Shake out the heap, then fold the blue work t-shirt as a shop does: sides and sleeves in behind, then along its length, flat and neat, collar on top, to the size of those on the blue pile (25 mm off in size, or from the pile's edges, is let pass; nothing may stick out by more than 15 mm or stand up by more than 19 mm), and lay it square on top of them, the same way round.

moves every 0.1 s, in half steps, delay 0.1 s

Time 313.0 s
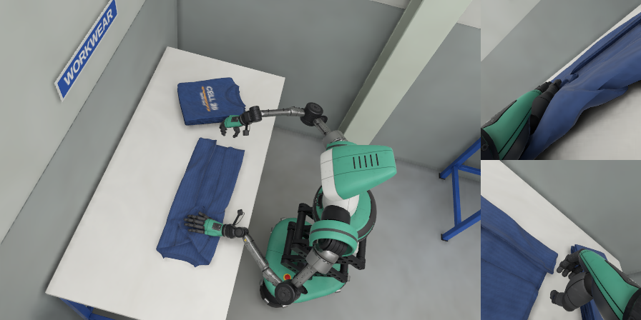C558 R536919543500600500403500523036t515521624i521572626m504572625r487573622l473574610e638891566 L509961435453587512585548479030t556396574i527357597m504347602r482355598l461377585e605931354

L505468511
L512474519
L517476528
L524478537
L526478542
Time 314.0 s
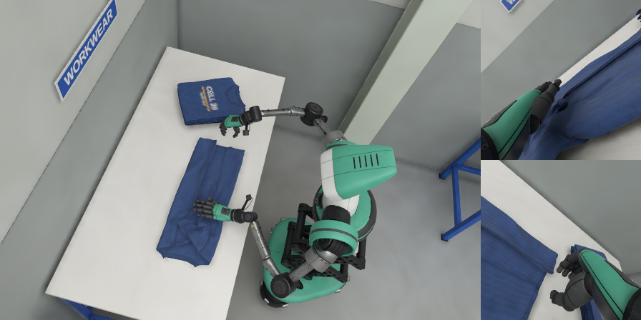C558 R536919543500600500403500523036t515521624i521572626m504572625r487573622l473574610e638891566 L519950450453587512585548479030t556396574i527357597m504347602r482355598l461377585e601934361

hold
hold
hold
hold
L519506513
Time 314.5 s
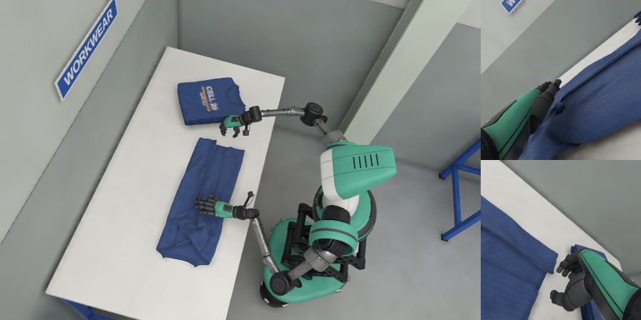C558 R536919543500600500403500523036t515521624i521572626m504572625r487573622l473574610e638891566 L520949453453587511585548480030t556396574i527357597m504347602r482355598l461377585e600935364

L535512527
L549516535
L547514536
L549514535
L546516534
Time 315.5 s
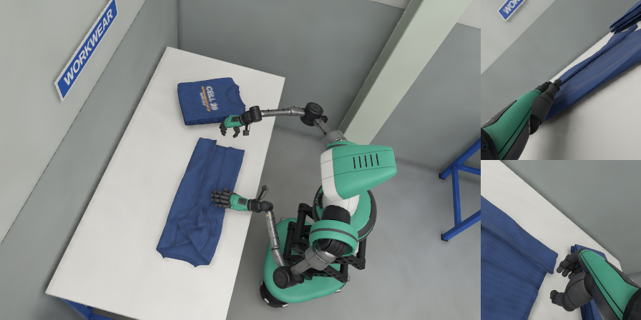C558 R536919543500600500403500523036t515521624i521572626m504572625r487573622l473574610e638891566 L539956467453587511585549479030t556396574i527357597m504347602r482355598l461377585e607942373

L510528514
L508526512
L508526512
L507518517
L506510519
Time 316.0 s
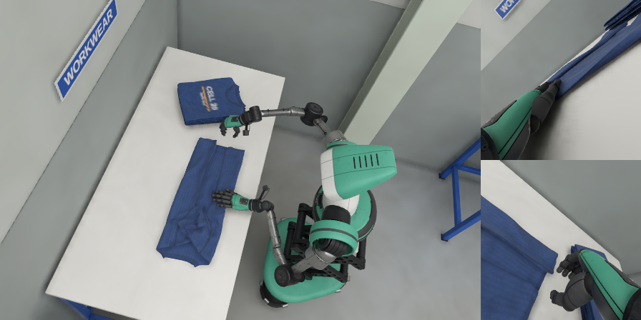C558 R536919543500600500403500523036t515521624i521572626m504572625r487573622l473574610e638891566 L541963470453587511585549479030t556396574i527357597m504347602r482355598l461377585e609944375

L506502525
L506500527
L507498529
L506500527
L506500527e493500523
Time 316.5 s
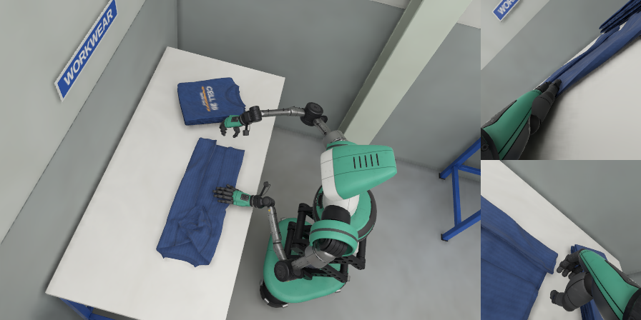C558 R536919543500600500403500523036t515521624i521572626m504572625r487573622l473574610e638891566 L543964476453587511585549479030t556396574i527357597m504347602r482355598l461377585e609945381

L506500525502500499500
L505500517
hold
hold
L500498500
hold
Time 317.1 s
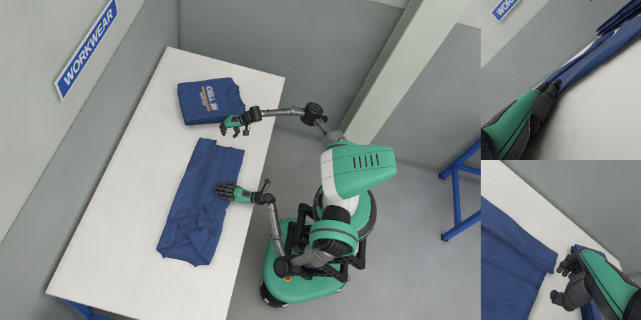C558 R536919543500600500403500523036t515521624i521572626m504572625r487573622l473574610e638891566 L544964481453587512585549480030t556396574i527357597m504347602r482355598l461377585e608946385

R505498503500492500500t500498500i500502500m500502500r500502500l500503500 L500498508
R513498509500480500500 L505500524
R519498515501468502500 L509500537
R522500516499464503500 L511500541
R521498514498462501500 L511500541
R521500514500464500500e526492511 L510500539
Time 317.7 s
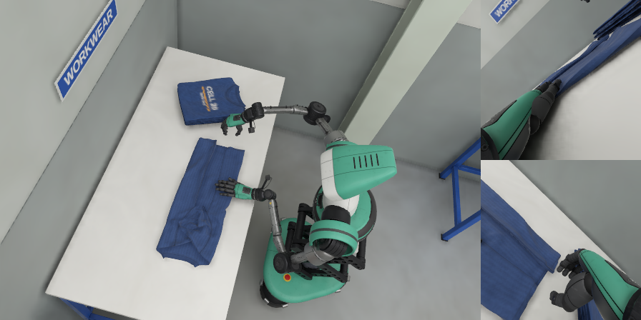C558 R539918545499600500400499505039t515520624i521574626m504574625r487575622l473577610e643891568 L545964487453587512585549480030t556396574i527357597m504347602r482355598l461377585e608946391

R519498515500464500500 L508500539
R522498516500464500500 L509500541
R521498514498462501500 L509500541
R521500514498464501500 L511500541e497492537
R521500514500464500500 L511500541
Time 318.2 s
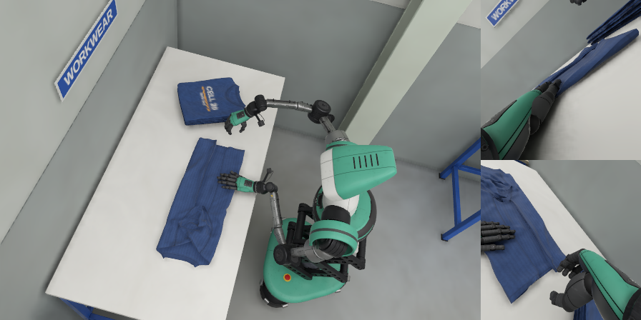C558 R545918549499600500404499473039t515519624i521574626m504574625r487575622l473577610e648890570 L547964497453587512585549479029t556396574i527357597m504347602r482355598l461377585e609946401

R521500514500464500500 L511500541499500498500
R521500514500464500500 L508496539e494490535
R522500516499464498500 L507486536e480482529
R521498514500462500500 L504478532e470476524
R521498514500462500500 L504472532e468472525
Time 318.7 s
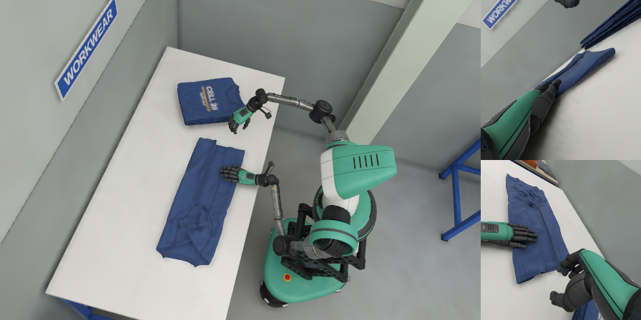C558 R550919552500600500416500445039t515519624i521574626m504574625r487575622l473577610e650891570 L550963507453588511585548479029t555396574i527357597m504347602r482355598l461377585e607943410

R521500514500464500500 L498468521501504497500e462470512
R521498514500464500500 L494458506500512494500e455470489
R521498512500464500500 L486450490498516492500e454472472
R521498512500464500500 L483448484498518492500e461478470
R521500514499464498500 L483448484498520492500
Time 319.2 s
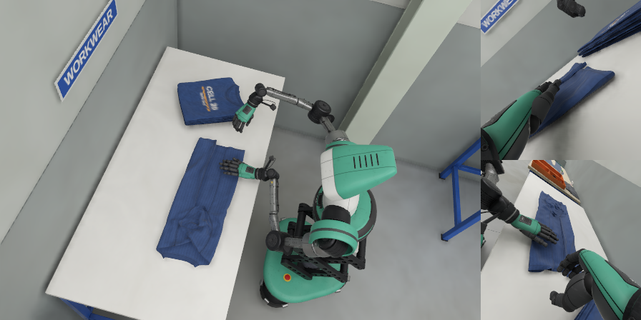C558 R555919556499600500438499421039t515519624i521574626m504574625r487575622l473577610e648891569 L549954510456589513585546474029t556396574i527357597m504347602r482355598l461377585e597936411

R521500514499464498500 L483448486498520492500
R516500512500470500500 L486448488498520492500
L486452488498518492500
L485456492495522491500
L484464495491528492500
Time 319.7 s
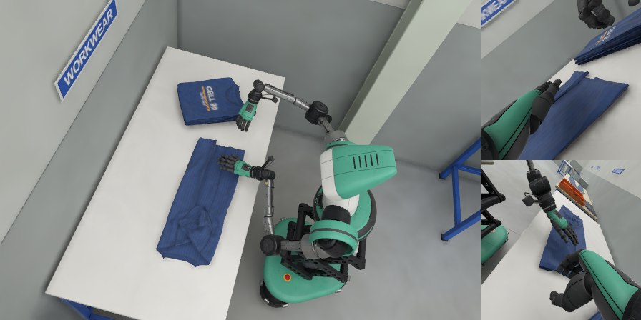C558 R559919559499600499460499408039t515519624i521574626m504574625r487575622l473577610e645891568 L546942507465592518582539458029t556396574i527357597m504347602r482355598l461377585e591932405

L485468498489534493500
L485474500490536495500
L486476502490536495500
L486476502490534495500
L486476502489534493500
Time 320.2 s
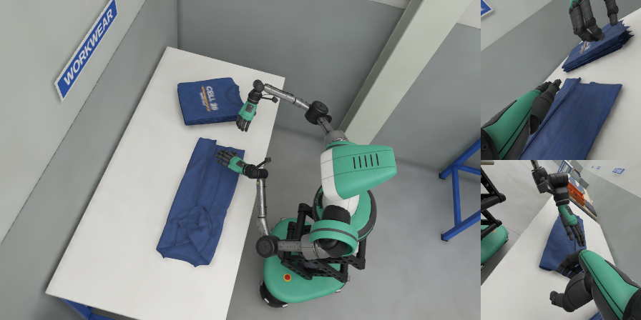C558 R559919559500600499460499408039t515519624i521574626m504574625r487575622l473577610e644891568 L542934507476595518569530434029t556396574i527357597m504347602r482355598l461377585e584925401

L487476504489536493500
L486478502489536493500
L486476502489536493500
L487476504489536493500
L487476504489534493500
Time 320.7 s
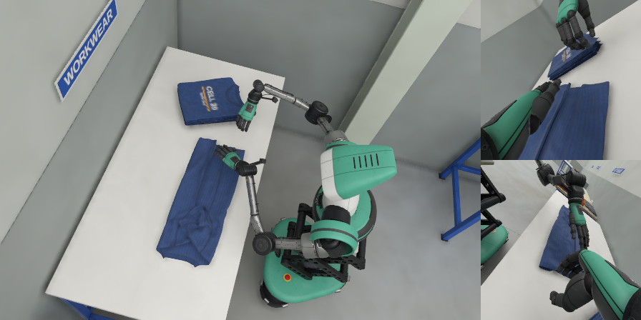C558 R559919559500600499460499408039t515519624i521574626m504574625r487575622l473577610e644891568 L539929507486598514547518413029t556396574i527357597m504347602r482355598l461377585e578916402

L487478504490534495500
L487478504490536495500
L487478504489536493500
L487476504489534493500
L487478504489534493500
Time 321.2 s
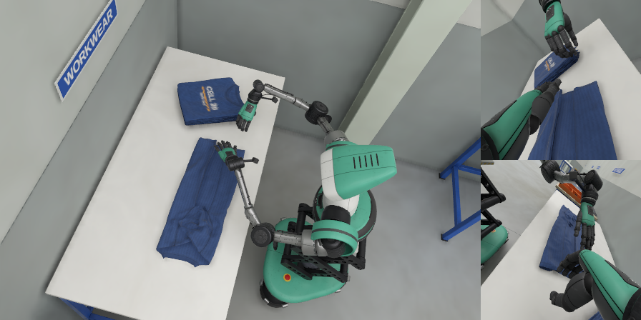C558 R559919559500600499460499408039t515519624i521574626m504574625r487575622l473577610e644891568 L536923508495600507518508402029t556396574i527357597m504347602r482355598l461377585e575906409

L487478504490536495500e497440545
L490482503492528496500e499446536
L496488501495514497500e500468519
hold
L499500498500500500500
